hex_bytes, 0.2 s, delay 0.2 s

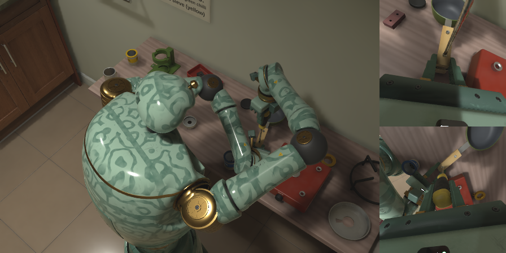R 213 1091 830, 0 100 1, 77 -1 64, 28. L 207 1255 821, 31 60 73, 92 0 -39, 25. Base. Camera 1308, -3 81 59, 100 4 0

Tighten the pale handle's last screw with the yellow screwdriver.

7FF7F98007F97FDD11FEE800800800800800800FF6800800800
